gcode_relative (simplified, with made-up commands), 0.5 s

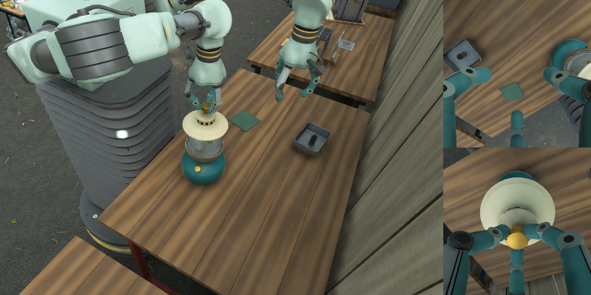R 413 -22 285, -1 0 -100, 82 58 0, 22, tips 0 -19 146, 17 9 146, -17 10 146. L 601 100 338, 0 0 -100, -21 -98 0, 72, tips 0 44 147, 38 -22 146, -38 -22 146. Base. Camera 707 -574 790, -26 63 -73, 88 46 7

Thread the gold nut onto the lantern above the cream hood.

T1 G91 G1 X0.5 Y-0.7 Z-0.1 A-0.2 B-0.4 C-56.4 S6.9
T1 M100 (thumb) 0.0 2.2 -0.4
T1 M100 (index) -1.7 -0.7 -0.3
T1 M100 (middle) 2.4 -1.9 -1.2
T2 G91 G1 X0.0 Y0.3 Z0.0 A0.0 B0.0 C0.0 S73.0
